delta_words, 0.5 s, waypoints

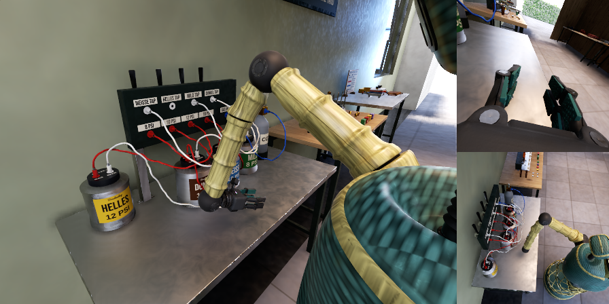R 119 557 794, 81 31 49, 52 0 -86, 56. Base. Camera 638, 0 39 92, 100 0 0

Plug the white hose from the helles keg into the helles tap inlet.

R left 40 down 27 away 39 cw 14 open 1 B500500500
